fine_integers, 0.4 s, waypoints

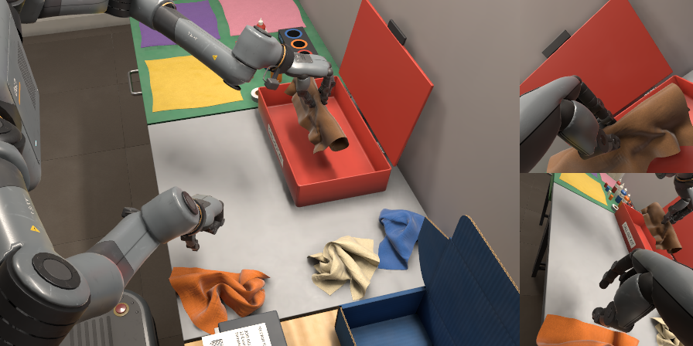R 380 -163 92, 1 0 -100, 60 80 1, 18, tips 17 23 123, 26 70 125, 6 44 75, -13 40 67. L 728 91 169, 30 -2 -95, -95 5 -30, 11, tips 16 -21 124, 24 -48 124, 6 -49 126, -13 -54 120. Base. Camera 300 -844 971, 20 67 -72, 96 -28 1
38034,-16311,9164,9965,29678,89,1804,1683,2266,12329,2564,7038,12519,560,4402,7489,-1308,3998,6686,72803,9074,16943,-20118,21139,-3249,1083,1582,-2139,12376,2356,-4807,12409,560,-4937,12564,-1319,-5381,12036,0,0,0

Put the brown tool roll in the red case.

38023,-16316,9174,9939,29670,110,1850,1689,2253,12330,2616,7089,12461,560,4403,7499,-1310,3998,6696,76788,8874,15113,-19478,20467,-4350,0,1769,-3826,12051,2278,-3947,12141,560,-4326,12249,-1357,-5446,12107,4,0,3
